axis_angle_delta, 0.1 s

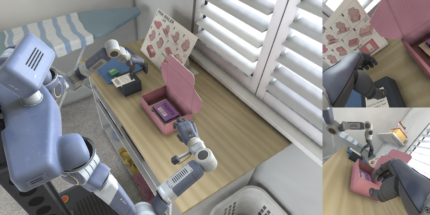R 506 -148 888, 12 63 -76, 14 75 64, 25, tips 15 27 124, 21 67 125, 4 67 125, -12 68 122, -27 70 109. L 552 304 877, 4 1 -100, -100 -6 -4, 72, tips 15 -3 125, 21 -90 126, 4 -90 125, -13 -91 122, -27 -91 109. Base. Camera 86 -719 1773, 35 60 -72, 86 -52 -1

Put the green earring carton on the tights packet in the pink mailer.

right gripper: 2.6; thumb: 0.0 0.0 0.0; index: 0.0 0.0 0.0; middle: 0.0 0.0 0.0; ring: 0.0 0.0 0.0; little: 0.0 0.0 0.0
left position: -1.4 5.0 -0.1; rotation: 0.00 0.03 1.00 2.0; gripper: 7.2; thumb: 0.0 0.0 0.0; index: 0.0 0.0 0.0; middle: 0.0 0.0 0.0; ring: 0.0 0.0 0.0; little: 0.0 -0.2 0.0
base: 0.0 0.0 0.0
